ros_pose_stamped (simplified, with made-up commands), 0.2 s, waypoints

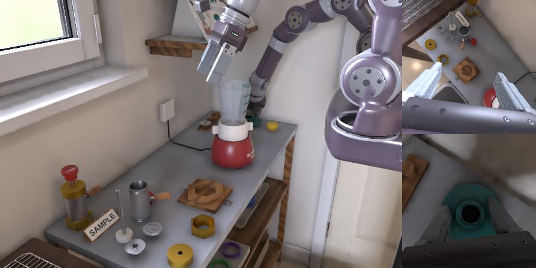R 520 -400 32, 34 -38 -86, -74 -67 1, 68. L 418 194 369, 35 28 -89, 63 -77 1, 94. Base. Camera 63 918 575, 42 -81 -41, -89 -46 -2
right_pose: {position: {x: 0.5204, y: -0.3999, z: 0.0322}, orientation: {x: 0.882, y: -0.392, z: 0.239, w: 0.110}}
right_gripper: {position: 0.0678}
left_pose: {position: {x: 0.4180, y: 0.1942, z: 0.3693}, orientation: {x: -0.915, y: -0.329, z: -0.220, w: 0.074}}
left_gripper: {position: 0.0940}
base: {forward: 0.0000, left: 0.0000, turn_left: 0.000}

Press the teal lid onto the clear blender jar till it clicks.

right_pose: {position: {x: 0.5206, y: -0.4005, z: 0.0316}, orientation: {x: 0.882, y: -0.389, z: 0.242, w: 0.107}}
right_gripper: {position: 0.0357}
left_pose: {position: {x: 0.4179, y: 0.1951, z: 0.3693}, orientation: {x: -0.916, y: -0.327, z: -0.224, w: 0.067}}
base: {forward: -0.0003, left: -0.0002, turn_left: 0.000}
